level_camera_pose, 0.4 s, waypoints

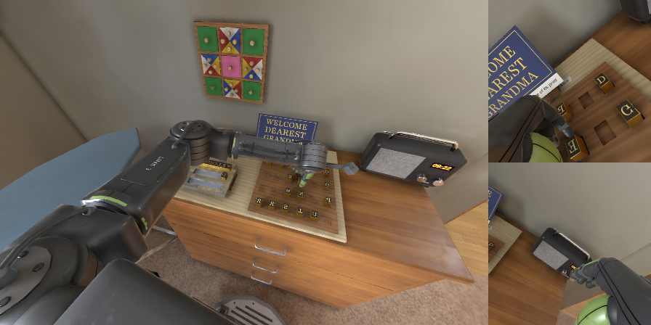R 445 182 176, 0 100 0, 40 0 92, 96, tips 15 -12 123, 21 106 124, 4 106 125, -13 107 122, -28 104 102. L 210 491 405, 0 100 0, -29 0 -96, 20, tips 15 -22 124, 15 -71 125, 6 -44 74, -10 -40 66, -21 -39 59. Base. Head 24 45. Camera 534, 0 71 71, 100 0 0
R611546294500600500540500592096t500500500i500500500m500500500r500500500l500500500 L552623351500600500471500404020t500500500i500500500m500500500r500500500l500500500 B500500500 E500500

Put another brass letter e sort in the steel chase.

R611545294500600500540500592096 L553623351500600500472500404012t501490500i500505500l501500500
